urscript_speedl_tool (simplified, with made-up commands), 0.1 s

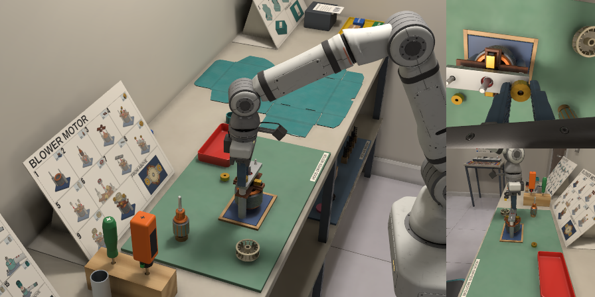R 46 927 1269, 0 100 0, -18 0 -98, 24. Camera 1067, 0 55 83, 100 0 0

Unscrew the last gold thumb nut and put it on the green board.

speedl(in_tool([0.000, 0.000, 0.000, 0.00, 0.00, 0.00]), a=5)
rq_move(165)
